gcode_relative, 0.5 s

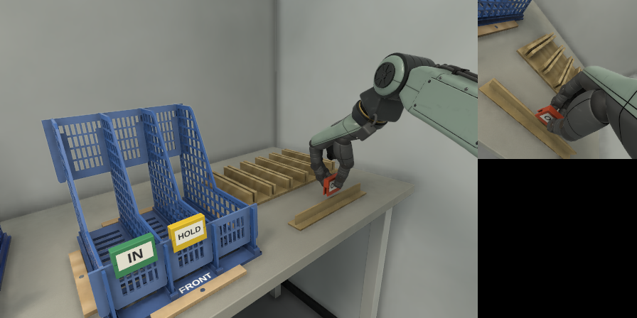R 498 -146 75, 6 -21 -98, 99 11 4, 8, tips 19 43 149, 31 69 150, 8 69 150, -13 50 71. Camera 134 346 325, 80 -52 -31, -56 -83 -5

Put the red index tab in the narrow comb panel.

G91 G1 X-0.5 Y5.1 Z21.9 A0.0 B0.0 C0.0 S0.0
M100 (ring) 0.0 1.2 -3.3
